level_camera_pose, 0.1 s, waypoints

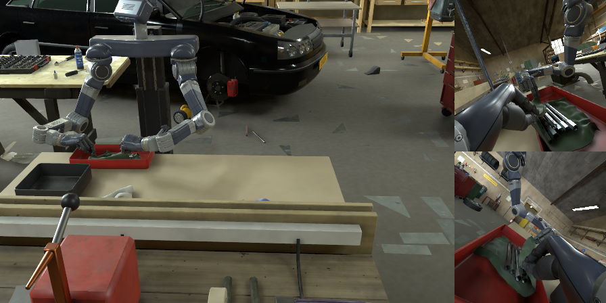R -623 863 1836, 62 79 -4, 79 -62 -4, 0, tips 15 44 124, 23 47 125, 6 50 127, -10 43 56, -22 42 51. L -456 829 1787, -50 75 44, 82 57 -4, 0, tips 15 -39 125, 26 -46 124, 6 -45 124, -10 -43 56, -22 -42 51. Base. Camera 1744, 0 43 90, 100 1 0
R344716709562579496579438496000t500500500i500500500m500500500r500500500l500500500 L386707697450575544582557496000t500500500i500500500m500500500r500500500l500500500 B500500500

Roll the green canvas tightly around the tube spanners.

R344714707561579497579439496000t503526488i496488495m499485491l501499500 L386708696450575543582557496001t503472487i493511495m498510494 B499500500
